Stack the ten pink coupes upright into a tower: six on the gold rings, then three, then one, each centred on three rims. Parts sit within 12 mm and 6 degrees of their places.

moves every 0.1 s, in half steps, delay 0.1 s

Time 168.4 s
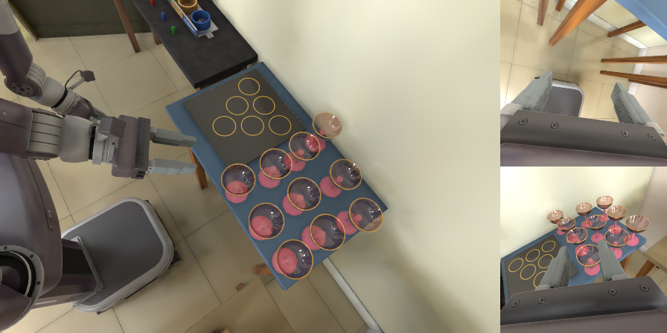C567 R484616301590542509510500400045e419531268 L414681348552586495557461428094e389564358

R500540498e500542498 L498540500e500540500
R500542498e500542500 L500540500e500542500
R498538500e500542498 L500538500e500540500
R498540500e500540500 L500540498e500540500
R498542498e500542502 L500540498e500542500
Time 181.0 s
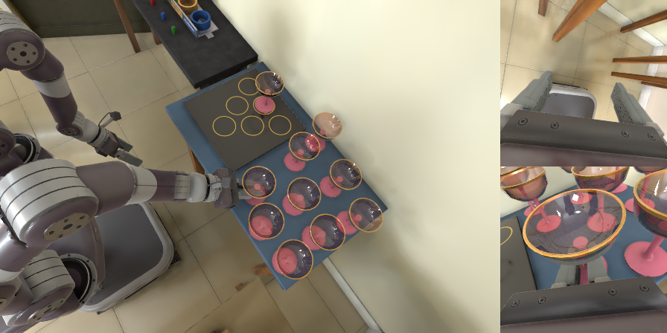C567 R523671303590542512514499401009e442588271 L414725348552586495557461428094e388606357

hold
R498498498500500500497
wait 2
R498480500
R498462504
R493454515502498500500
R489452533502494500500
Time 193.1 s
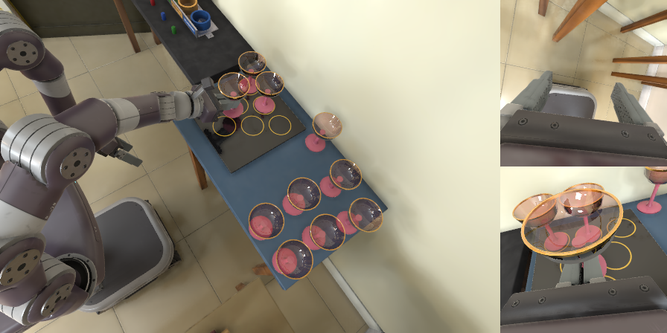C567 R503659371578543546551500414009e433595294 L414725349552586495557461428094e388606357

R494500518
hold
hold
hold
R512506505
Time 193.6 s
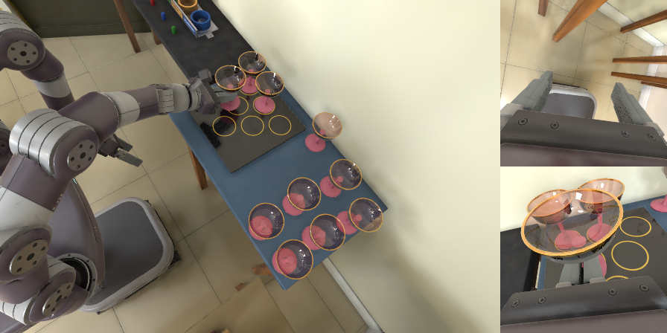C567 R502660375577543547552500415009e433596296 L413725348552586495557461428094e388606357

R523514512502498498500
R525518512
R521520510
R512522505
R504524500
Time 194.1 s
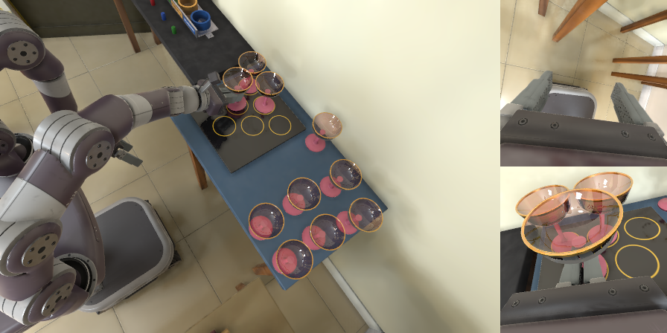C567 R508666378577542548553500415009e437602299 L414725349552586495557461428094e388606357

R502520498
R500512498
R500504498
R500500498500500500535
hold
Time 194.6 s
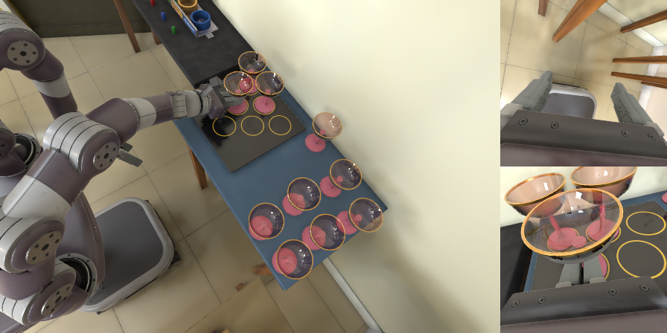C567 R508669378577542548553500415033e438604300 L413725349552586495557461428094e388606357

hold
hold
R498496498
hold
hold
hold
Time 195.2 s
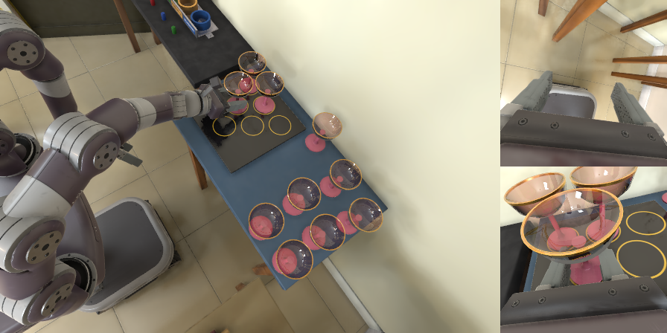C567 R508669378577542548553500415044e438604300 L413725349552586495557461428094e388606357

R483494488
R468490477
R462488472
R467490471
R477494464500504500500
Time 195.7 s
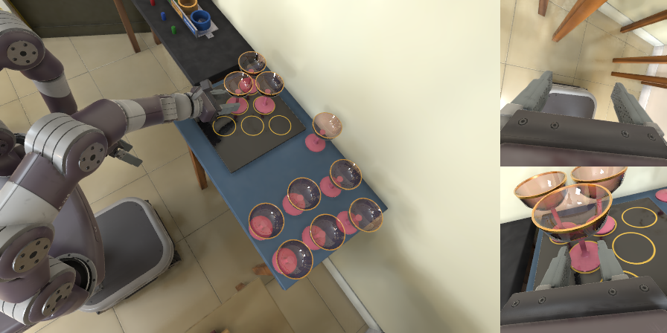C567 R501667373577542548553500415044e433599296 L413725348552586495557461428094e388606357

R488496457
R503498448500506502500
R519500444500506502500
R542500442498508500500
R562498444498510500500
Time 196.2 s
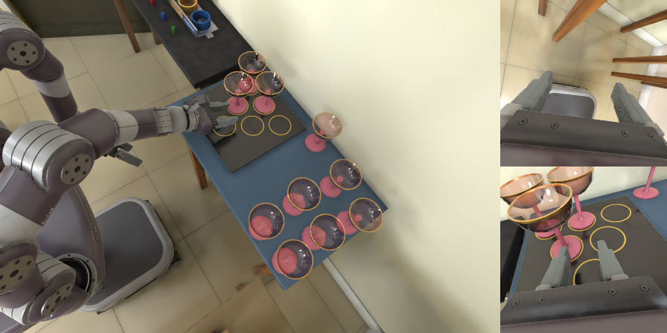C567 R504667359579543543548500412044e434596289 L413725348552586495557461428094e388606357

R575498447500510500500
R585496452500510500500
R590494458500510500500
R592492465500510498500
R593492469500510498500
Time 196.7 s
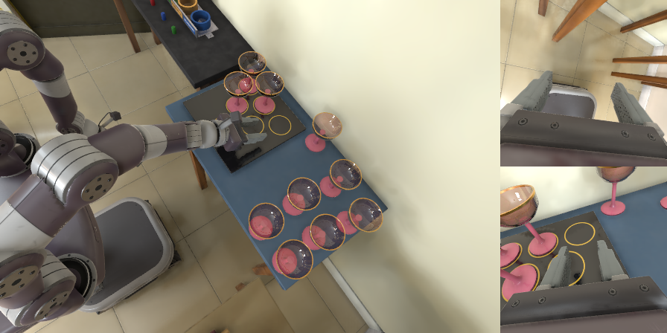C567 R528666347583543536540500408044e445598285 L414725348552586495557461428094e388606357

R591492473500510500500
R579494475500508500500
R566496478502508498500
R550498485502506498500
R533498489500504500500
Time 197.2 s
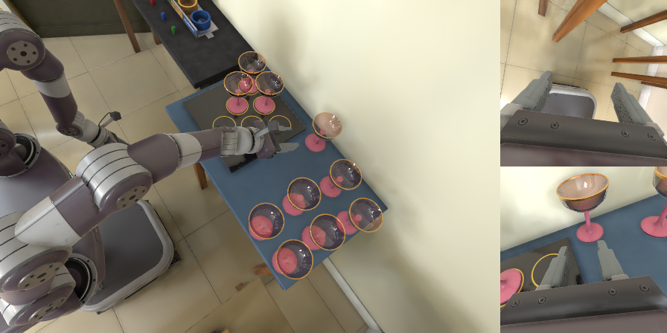C567 R549666341585543530533500406044e456603285 L414725348552586495557461428094e388606357

R517496494
hold
R498498500
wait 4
R498498500
hold
hold
hold
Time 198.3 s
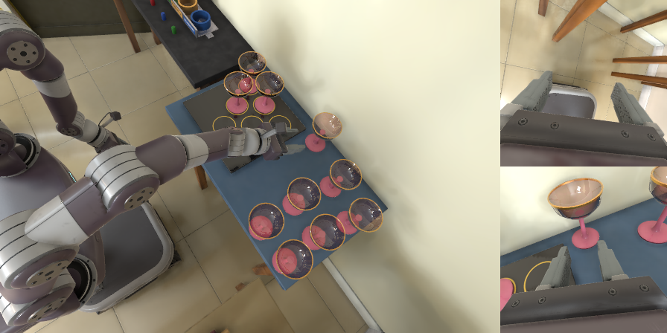C567 R551666341586543529532500405044e457604285 L414725348552586495557461428094e388606357

R518502504
R537504512
R553510515
R561514518
R559514518500498498500
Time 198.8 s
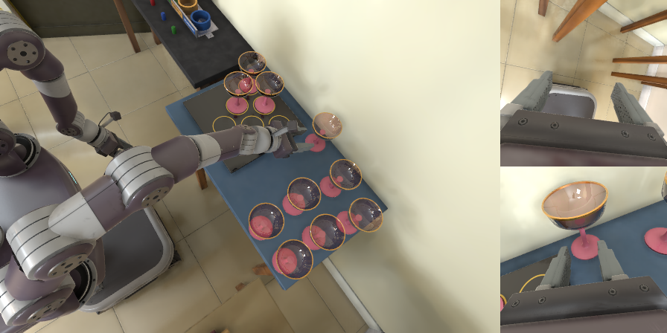C567 R562669344586543529532500405044e464612289 L414725348552586495557461428094e388606357

R549510517
R537504512
R526502506
R514500503
hold
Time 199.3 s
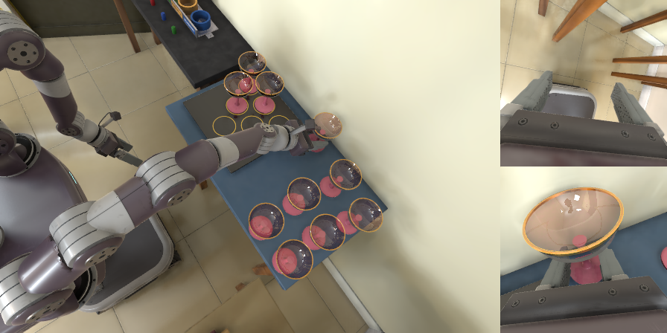C567 R572671347586542529533500405044e470620291 L414725348552586495557461428094e388606357

hold
R498498498500500500464
hold
R498498498
R498498498502500500497
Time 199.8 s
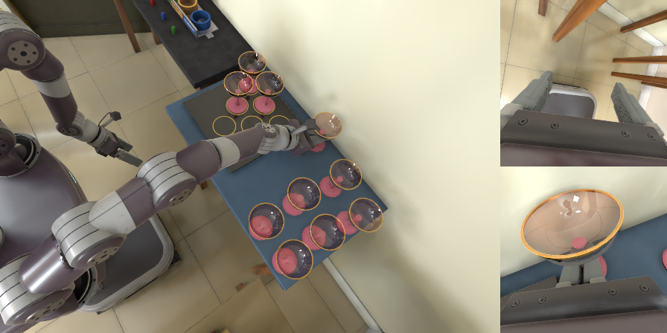C567 R572671347586543529533500405009e471621291 L414725348552586495557461428094e388606357

hold
hold
R498484500
R496468500
R486458501500496498500
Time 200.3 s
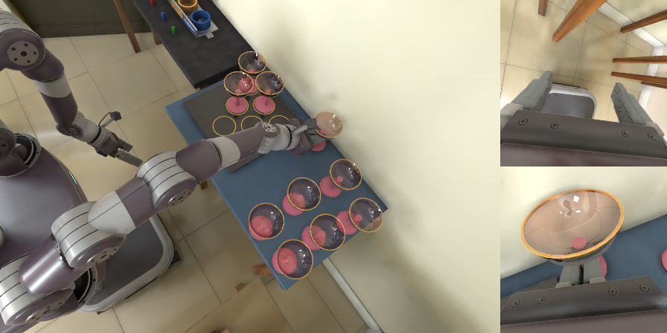C567 R572668347586543530533500405009e470618290 L414725348551586495557461428094e388606357

R474454503500494498500
R457458508500490500500
R443468511500488502500
R426478513500488500500
R416488518500486500500
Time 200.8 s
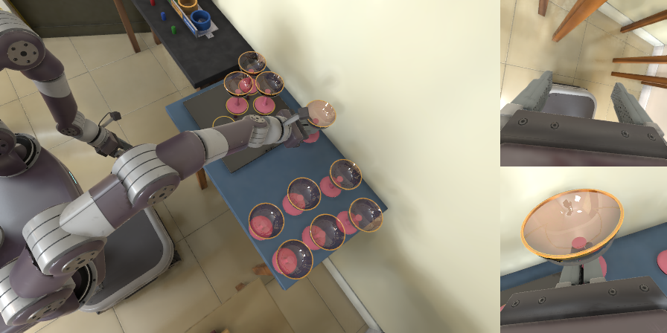C567 R556658351582542539543500410009e462606288 L414725348551586495557461428094e388606357

R420498516500486500500
R432506514500488500500e466482495
R449508509500492502500
R465506509500494502500
R482502504
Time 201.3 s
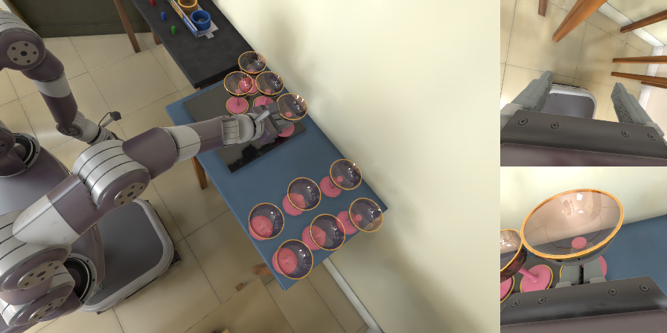C567 R542660354578542545550500413009e453601286 L414725349552586495557461428094e388606357

hold
R498498498
hold
R500498500
R503502512
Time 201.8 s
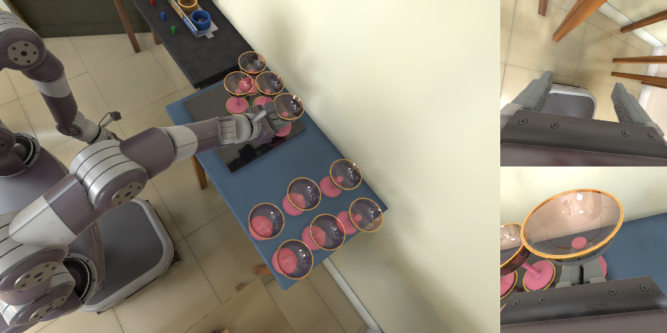C567 R542660355578542546550500414009e453601286 L414725348552586495557461428094e388606357

R506512525
R507518527500498500500
R508520523
R505522515
R499522506500500498500
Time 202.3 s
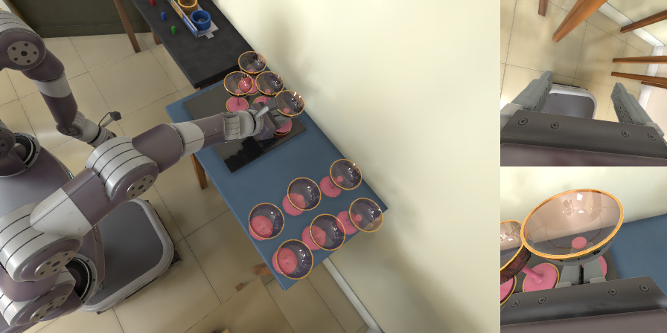C567 R544666361578543546551500414009e456607291 L414725348552586495557461428094e388606357

R498518502
R498512500
R500506498
R500500498500500500535
hold
